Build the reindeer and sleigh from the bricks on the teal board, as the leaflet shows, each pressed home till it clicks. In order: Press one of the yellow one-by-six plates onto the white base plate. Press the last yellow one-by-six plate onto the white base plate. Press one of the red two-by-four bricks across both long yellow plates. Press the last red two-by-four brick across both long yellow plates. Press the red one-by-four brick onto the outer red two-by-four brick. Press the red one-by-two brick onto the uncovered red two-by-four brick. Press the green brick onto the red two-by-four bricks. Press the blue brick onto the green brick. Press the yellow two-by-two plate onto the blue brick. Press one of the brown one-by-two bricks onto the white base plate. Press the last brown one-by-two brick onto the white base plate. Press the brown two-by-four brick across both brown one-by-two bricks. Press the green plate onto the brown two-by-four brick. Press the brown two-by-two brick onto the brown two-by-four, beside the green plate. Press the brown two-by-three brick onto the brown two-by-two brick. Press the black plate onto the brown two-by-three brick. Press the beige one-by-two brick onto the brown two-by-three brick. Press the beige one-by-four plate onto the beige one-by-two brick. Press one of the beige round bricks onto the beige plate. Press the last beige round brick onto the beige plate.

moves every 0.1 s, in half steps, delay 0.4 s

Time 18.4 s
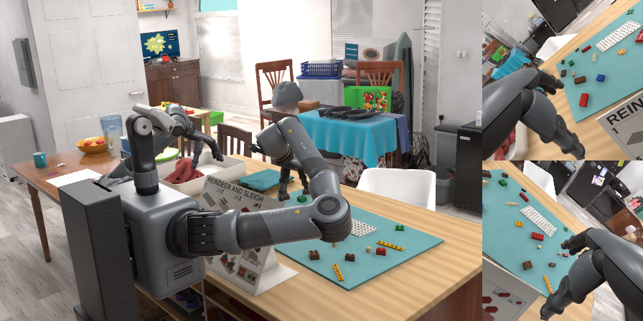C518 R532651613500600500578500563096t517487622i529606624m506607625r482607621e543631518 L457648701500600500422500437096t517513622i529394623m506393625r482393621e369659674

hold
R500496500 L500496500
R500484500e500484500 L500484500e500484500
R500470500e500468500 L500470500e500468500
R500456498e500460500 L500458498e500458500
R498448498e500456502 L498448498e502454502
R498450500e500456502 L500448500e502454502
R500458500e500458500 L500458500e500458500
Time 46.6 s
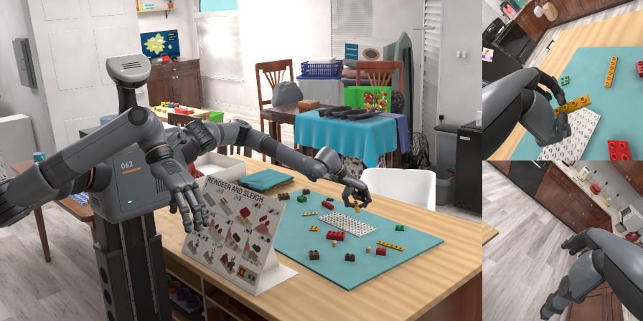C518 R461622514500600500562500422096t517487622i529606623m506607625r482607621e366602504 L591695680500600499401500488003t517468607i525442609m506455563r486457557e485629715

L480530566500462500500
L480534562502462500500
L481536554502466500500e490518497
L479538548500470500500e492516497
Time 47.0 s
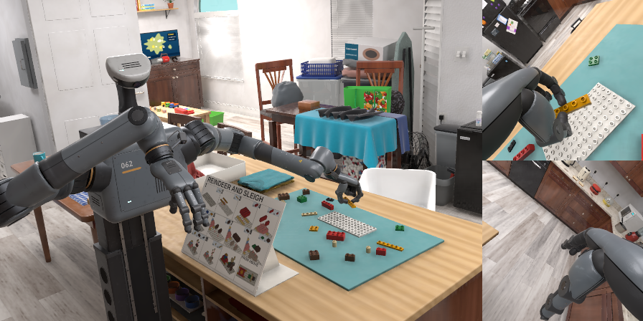C518 R461622514500600500562500422096t517487622i529606623m506607625r482607621e366602504 L588698695500600500407500463003t517468607i525443609m506455563r486457557e480634715

L482536540500474500500
L485534529502480500500
L490530517502488500500
L495526510500494500500
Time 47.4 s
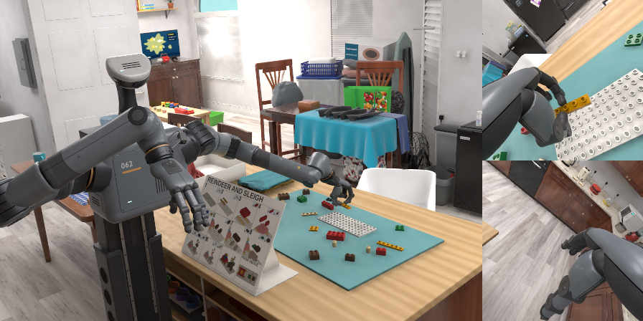C518 R461622514500600500562500422096t517487622i529606623m506607625r482607621e366602504 L583707709500600500422500437003t517468607i525443609m506455563r486457557e476640715

L498516504500498500500
L498510500
L500504500
hold
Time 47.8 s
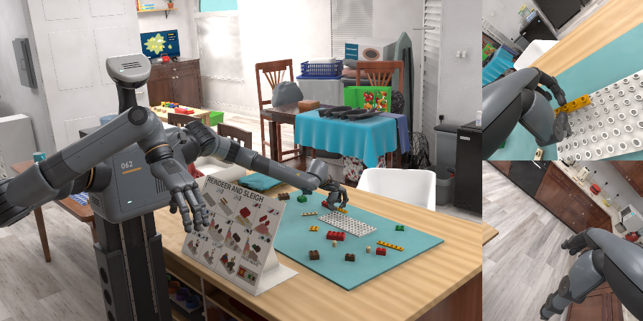C518 R461622514500600500562500422096t517487622i529606623m506607625r482607621e366602504 L581713714500600500429500429003t517468607i525443609m506455563r486457557e476643714

hold
hold
L502500498500502500500
L504502496
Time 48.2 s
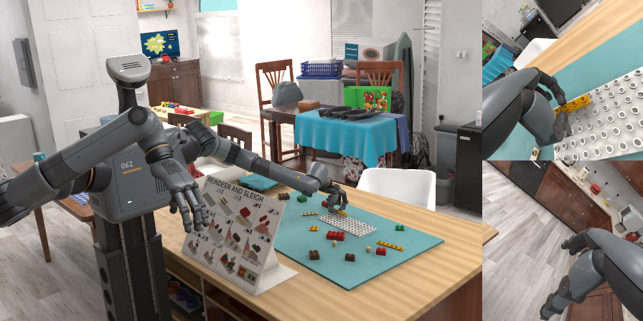C518 R461622514500600500562500422096t517487622i529606623m506607625r482607621e366602504 L581715714500600500430500429003t517468607i525443609m506455563r486457557e476644713

L504504496500502500500
L504504496
L502510498
L500514500
L498510500
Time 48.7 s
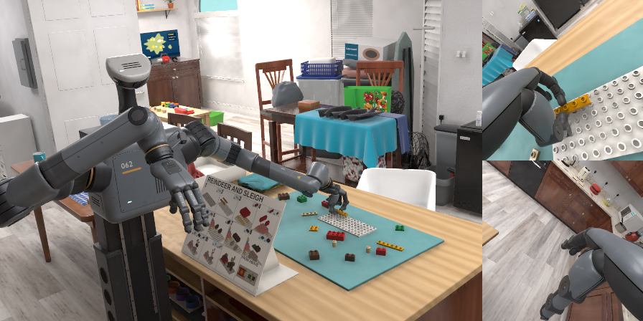C518 R461622514500600500562500422096t517487622i529606623m506607625r482607621e366602504 L581716713500600500429500430003t517468607i525443609m506455563r486457557e476644713

L500504500
hold
hold
hold
